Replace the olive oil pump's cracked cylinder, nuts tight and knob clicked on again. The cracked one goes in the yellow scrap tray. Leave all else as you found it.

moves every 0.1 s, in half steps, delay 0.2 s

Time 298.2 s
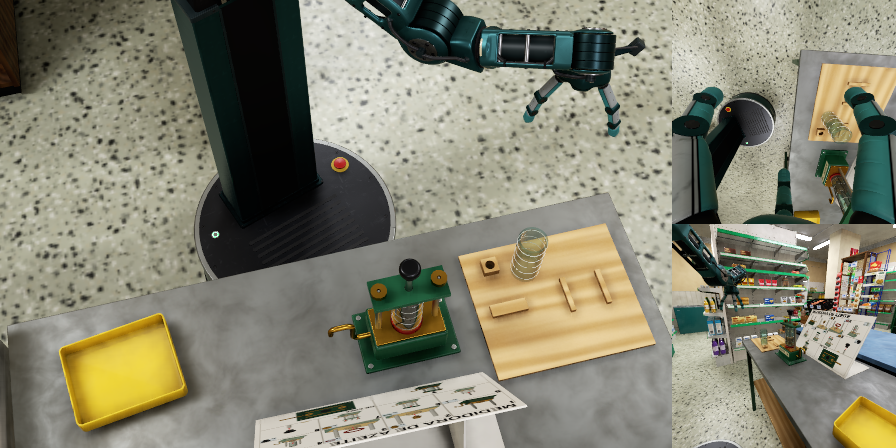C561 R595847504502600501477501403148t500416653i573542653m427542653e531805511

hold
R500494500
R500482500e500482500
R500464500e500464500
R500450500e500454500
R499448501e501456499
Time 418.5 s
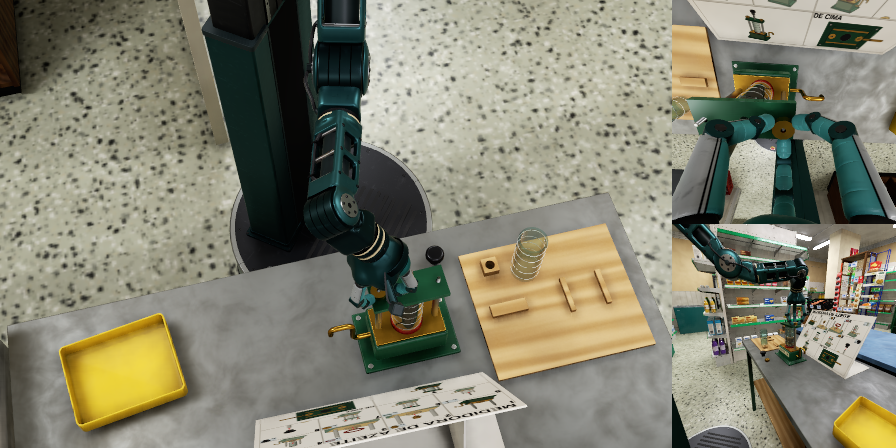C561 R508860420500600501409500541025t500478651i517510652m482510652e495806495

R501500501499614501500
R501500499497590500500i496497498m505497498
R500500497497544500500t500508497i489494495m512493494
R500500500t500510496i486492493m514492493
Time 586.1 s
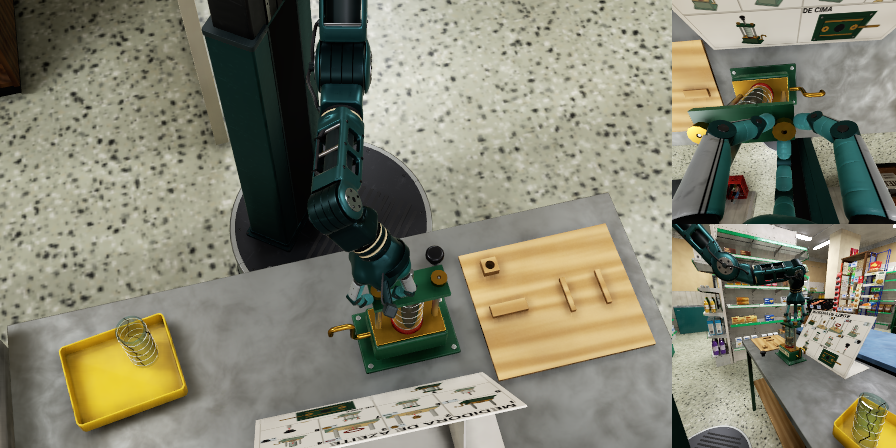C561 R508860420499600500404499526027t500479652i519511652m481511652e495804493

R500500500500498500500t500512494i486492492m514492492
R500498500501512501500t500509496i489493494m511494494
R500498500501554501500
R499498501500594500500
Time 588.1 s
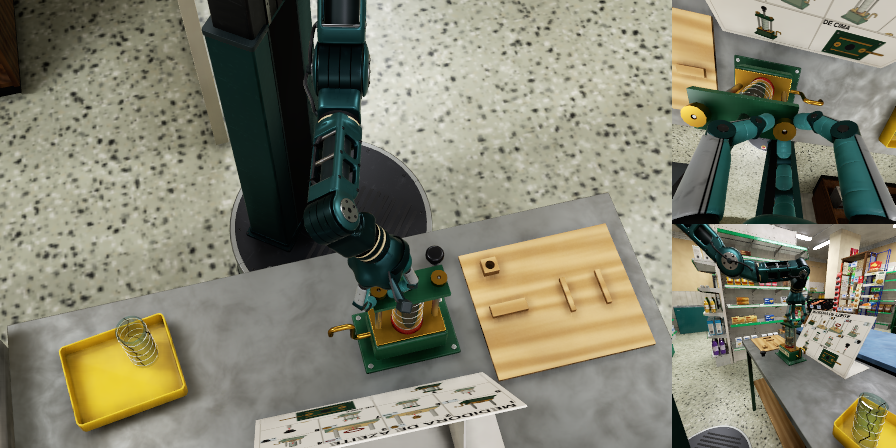C561 R508860420500600499400500510024t500480651i518510652m483510652e494801489

R499498499500554500500t500507497i489494495m511494495
R500498500500594500500
R500498500500612500500t500508496i489493494m512493493
R500498500500614500500t500510496i486492493m514492492
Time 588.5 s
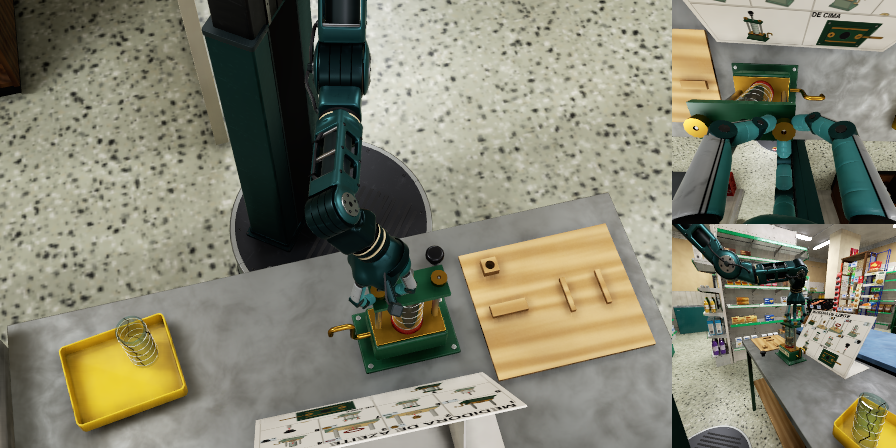C561 R508860420500600500410499544022t500481651i517510651m483510652e495805494

R500498500500614500500t500512494i485491491m516491490
R500498500499600501500
R500498500497558500500
R500498500497520500500m516491491
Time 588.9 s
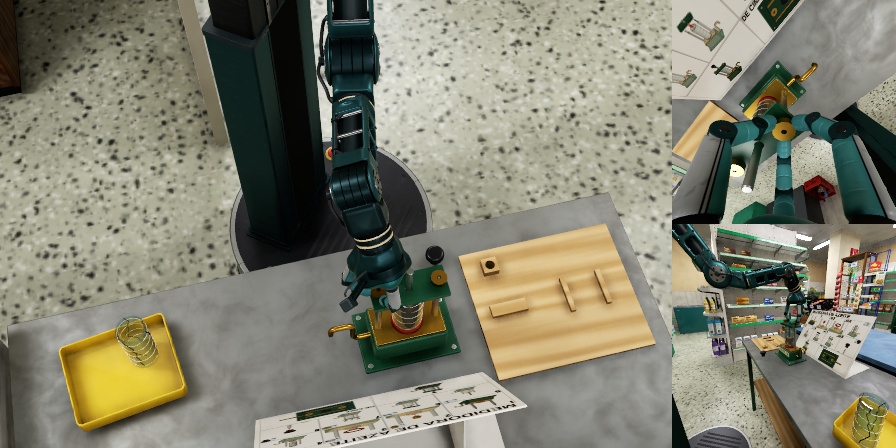C561 R508861420500600501461499592021t500481651i517510651m484509651e498810501

Rt500509496i487493493m513492493
hold
Rt500506498i491495496m509495496
R500496500501498501500t500501499i498499499m502499499
R500496500501484501500t500499500i501500500m499500500
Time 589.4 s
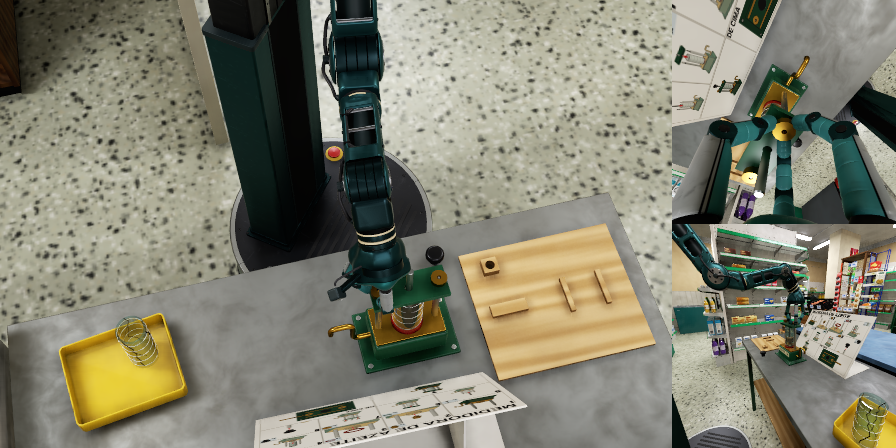C561 R508861420500600500477500597022t500481651i517510651m483510651e499812503

R499498501500446500500
R499498501501408499500
R499500501501390499500
R500500500501386499500
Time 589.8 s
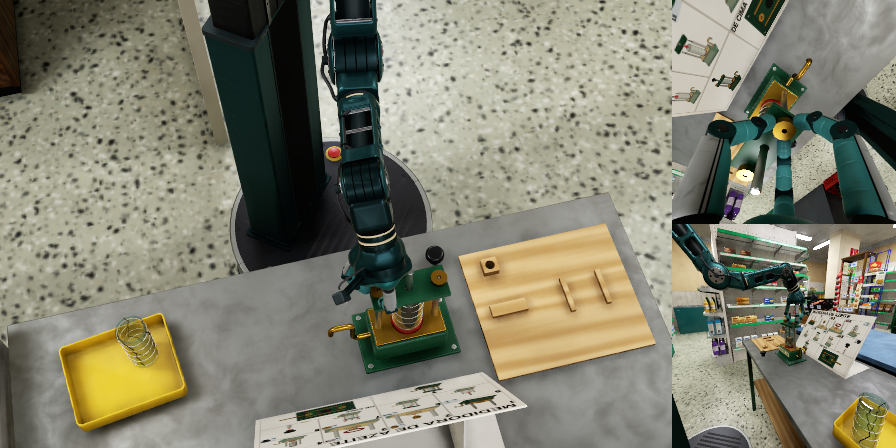C561 R508860420499600500461500592025t500480651i519511652m482510652e499811502

R499500499500386500500
R500498500500400500500t500498501i502501501m499501501
R500500500501442499500t500503499i496498498m505497498
Rt500509497i489494495m512493495
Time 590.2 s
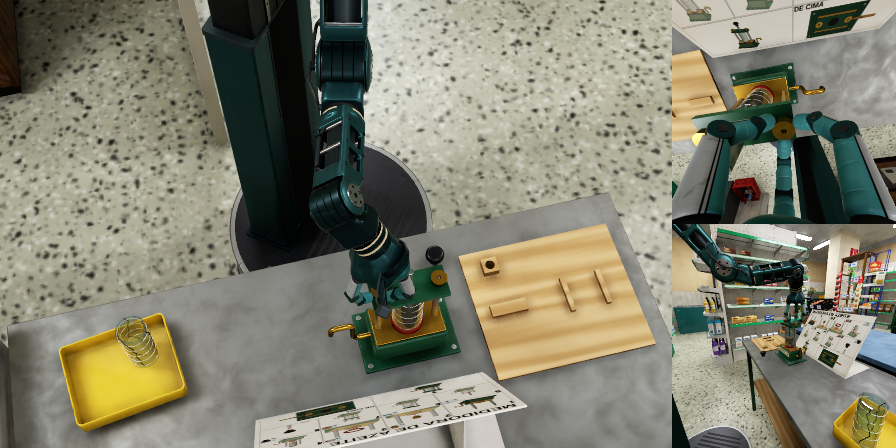C561 R508860420499600500406499535025t500479651i518511651m482510652e494804492

Rt500513494i483490491m517490490
R499498501500512500500t500509496i490494495m512493494
R499498501500554500500
R499498501500594500500i490494495
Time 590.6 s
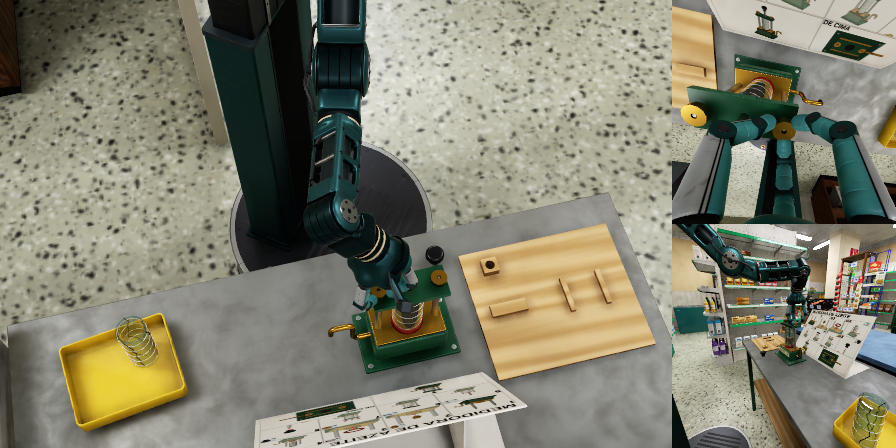C561 R508860420500600500401500511022t500481651i516509651m484510651e494801488

R499498501499612501500t500510496i488493494m514492493
R500498503499614501500t500511495i486492493m516491492
R500500503499614501500t500512494i485491492m517490490
R500500500497600500500t500508496i490494495m511494494
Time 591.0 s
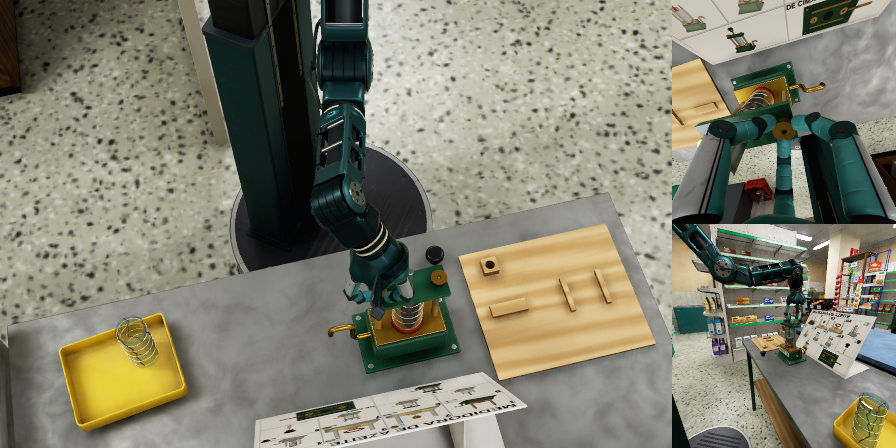C561 R508860420499600501428499569022t500480651i516509651m484510651e497809499

R500498500497558500500t500502499i498499499m502499499
R501498501499504501500t500499500i501500500m499500500
R500500503501448501500t500499500
R499500501501408501500
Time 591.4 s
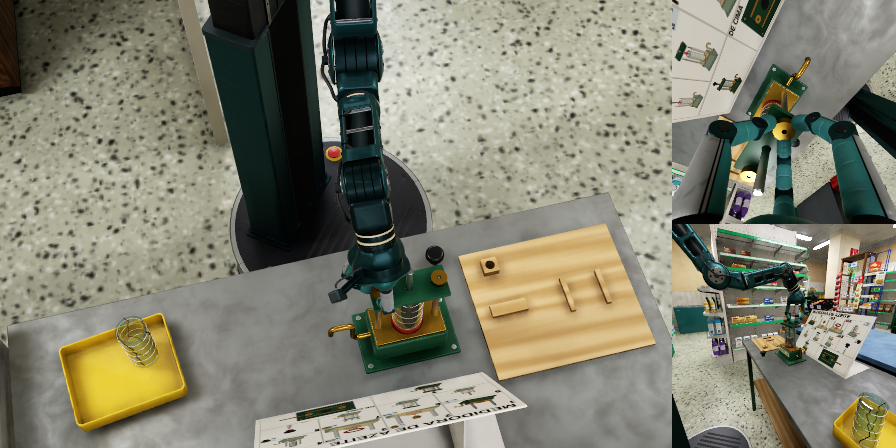C561 R508860420500600500475500597023t500480651i517510651m483510652e499811503

R497500500500390500500
R499500499500386500500
R501500499501386499500
R503498500501400499500t500499500i502501501m499500500
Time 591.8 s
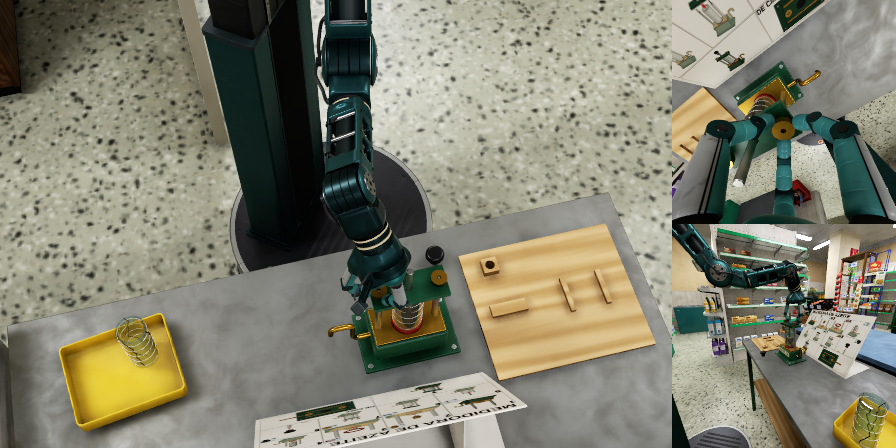C561 R508860420499600500422499562025t500478652i518510651m482510652e495807496

R500498500500442497500t500505498i494497498m507496497
Rt500510496i487492494m515492493
R500500500500498500500t500513495i483490491m519489490
R500498500500512500500t500509496i488493493m513492493
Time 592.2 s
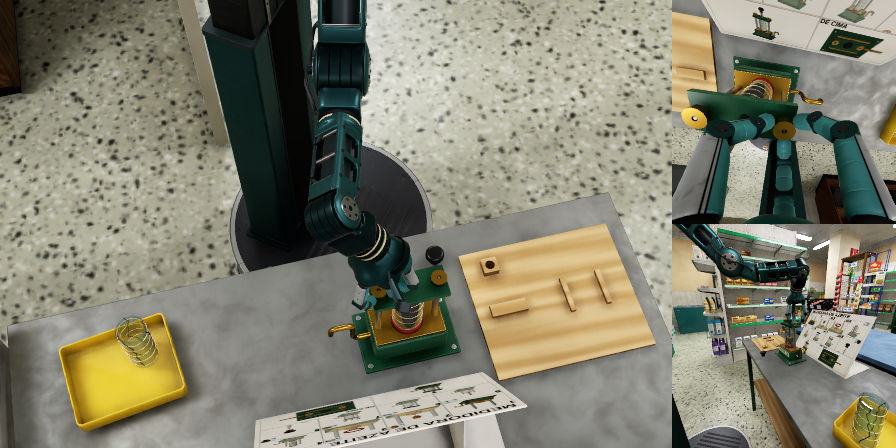C561 R508860420500600500401500511026t500479651i518511651m482511652e494801489

R500498500500552500500t500507497i490494495m511494495
R500498500500592500500
R501498501500612500500
R501500501500614500500t500509496i488493494m513492493
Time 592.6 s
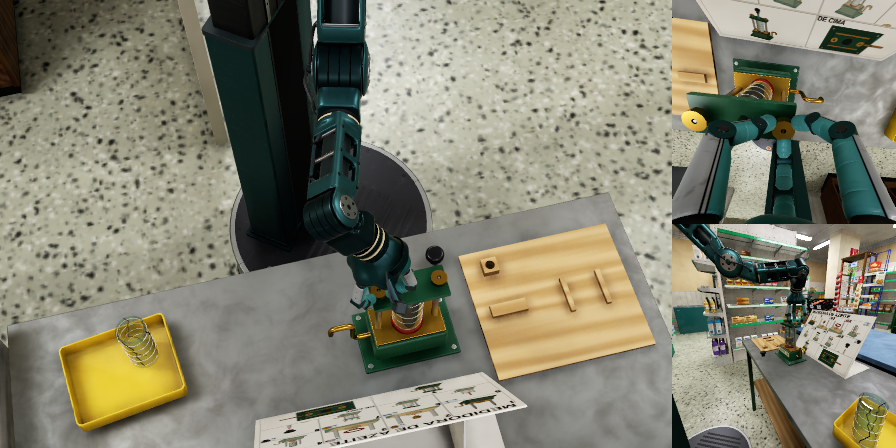C561 R508860420500600500406500534022t500480651i516509651m483510651e495805494

R500500500500614500500t500511495i486492492m515491491
R501498499499600501500t500507497i491494495m510494495
R501498499499558501500t500502499i498499499m502499499
R501498499499506501500t500499500i501500500m499500500
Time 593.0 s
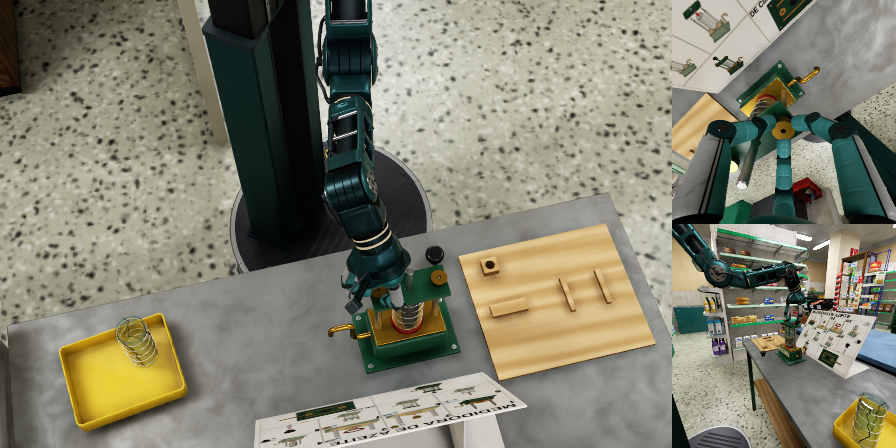C561 R508860420500600501452499588022t500481651i516509651m484509651e498810501

R500500500500448500500
R499500501500408500500
R500500500500390500500
R500500500501386499500
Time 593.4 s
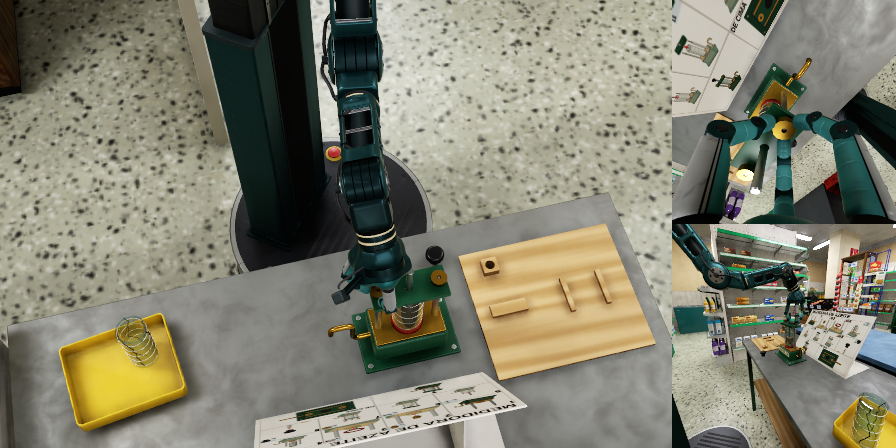C561 R508860420499600500461499592025t500479651i518511651m482510652e499811502

R500500500501384499500
R500500500501400499500t500498501i502501501m499500500
R500500500501442499500t500503499i494497498m507496497
Rt500509496i487493494m514492493
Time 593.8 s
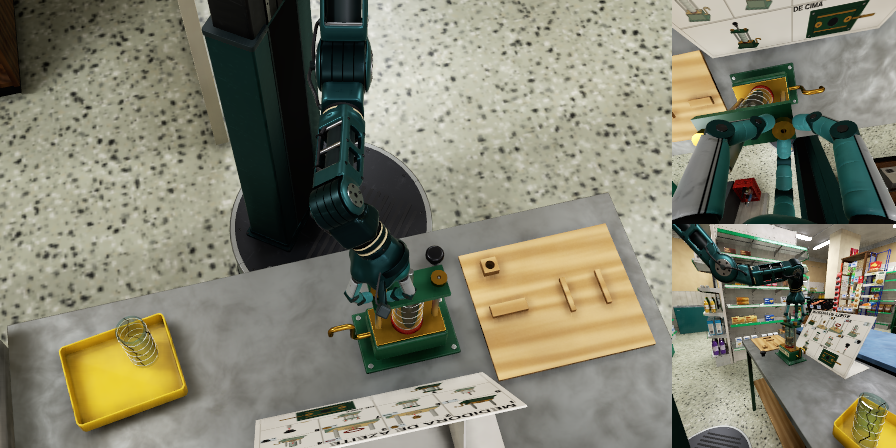C561 R508860420499600500403499526026t500479651i518511651m482510652e494802490

R500498500500498500500t500513494i484490491m517490491
R500498500500512500500t500508497i490494495m511494495
R500498500500554500500
R500498500500594500500
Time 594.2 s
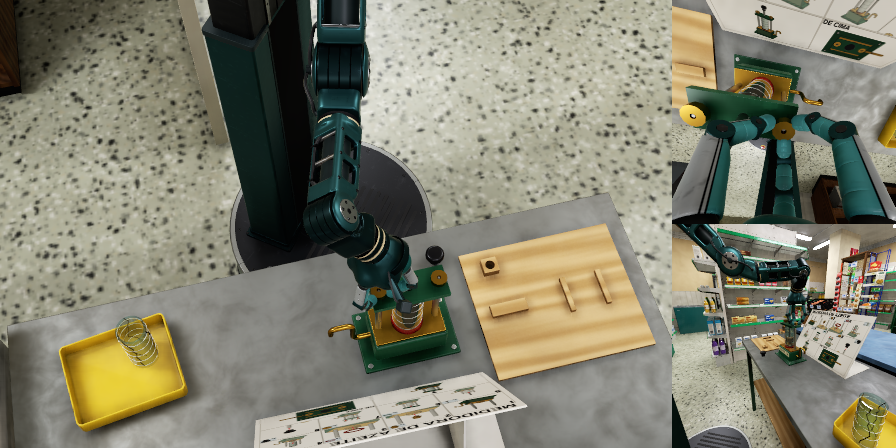C561 R508860420499600500401499511022t500480651i516509651m484509651e494801488

R500498503500612500500m512493494
R500498503499614501500t500509496i488493494m514492493
R501500501499614501500t500511495i486492492m515491491
R500498500497600500500t500507497i491495495m510494495
